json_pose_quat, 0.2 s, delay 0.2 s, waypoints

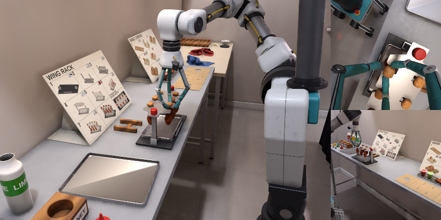R 434 -127 1000, 0 0 -100, 100 7 0, 24, tips 0 -18 200, 16 9 200, -16 9 199. Base. Camera 70 685 1399, 39 -82 -43, -90 -43 0
{"arm": {"position": [0.434, -0.127, 1.000], "rotation": [0.001, -0.684, -0.730, 0.001], "gripper": 0.024, "thumb": [0.000, -0.018, 0.200], "index": [0.016, 0.009, 0.200], "middle": [-0.016, 0.009, 0.199]}, "base": [0.000, 0.000, 0.000]}

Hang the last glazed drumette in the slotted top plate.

{"arm": {"position": [0.438, -0.126, 0.996], "rotation": [-0.002, -0.681, -0.732, 0.000], "gripper": 0.040, "thumb": [0.000, -0.027, 0.200], "index": [0.022, 0.014, 0.199], "middle": [-0.022, 0.014, 0.199]}, "base": [0.000, -0.001, 0.000]}
